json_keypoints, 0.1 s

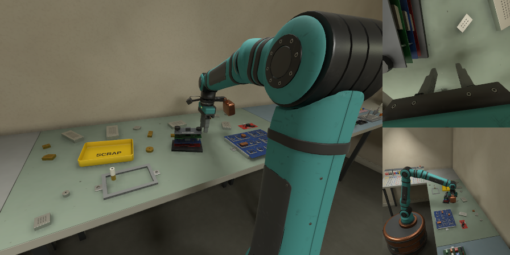R 620 -327 61, -1 0 -100, 91 -42 -1, 46. Base. Camera 80 245 436, 67 -60 -44, -64 -77 8
{"arm": {"points": [621.0, -327.1, 180.8, 590.2, -313.0, 61.0, 650.1, -341.1, 60.6]}, "base": [0.0, 0.0, 0.000]}

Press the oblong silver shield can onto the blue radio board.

{"arm": {"points": [683.9, -292.0, 179.9, 650.7, -292.5, 60.0, 716.9, -290.3, 59.9]}, "base": [0.0, -0.1, 0.000]}
